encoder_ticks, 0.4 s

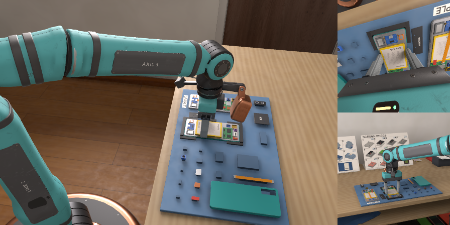R joints -33 -13 119 0 74 35, 438 245 28, 0 0 -100, 3 100 0, 63. Camera 400 -477 666, -8 77 -64, 99 11 2
1672,1898,3403,2049,2891,2443,63

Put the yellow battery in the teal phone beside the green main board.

1671,1899,3406,2049,2887,2444,78
